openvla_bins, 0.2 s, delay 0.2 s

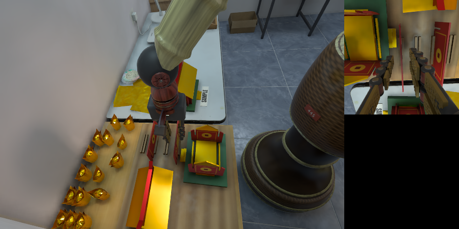R 8 67 561, 13 58 80, -98 -2 17, 30. Base. Camera 605, -13 -58 -80

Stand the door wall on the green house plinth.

129 132 134 128 128 128 1 128 128 128
